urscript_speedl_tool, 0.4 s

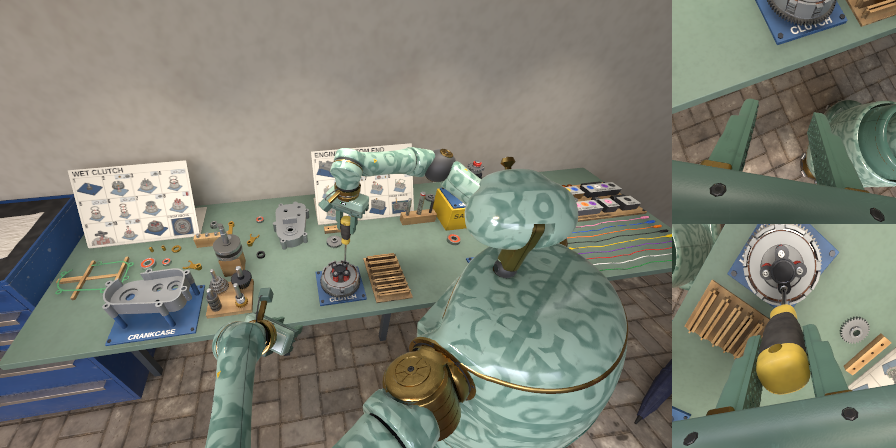R 27 607 667, 0 100 2, -87 -1 50, 32. L -121 691 399, 29 74 60, 90 0 -43, 42. Base. Camera 865, 0 67 75, 100 1 0

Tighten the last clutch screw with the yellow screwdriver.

speedl(in_tool([0.004, -0.004, -0.001, 0.02, -0.02, 2.18]), a=5) # right
rq_move(203) # right
speedl(in_tool([0.000, 0.000, 0.000, 0.00, 0.00, 0.00]), a=5) # left
rq_move(157) # left
set_base([0.000, 0.000, 0.000])
